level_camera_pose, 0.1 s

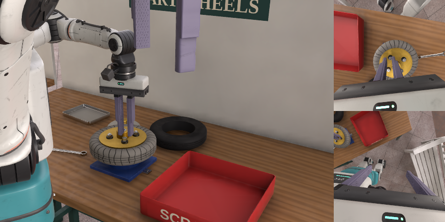R -7 127 523, 0 100 0, 44 0 -90, 128. L -114 482 994, 0 100 0, -97 0 25, 18. Base. Camera 620, 0 39 92, 100 -1 0
R498532381500600500544500410128 L471621499500600500403500525018 B500500500

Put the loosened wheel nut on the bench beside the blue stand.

L471621499500600500428500569018
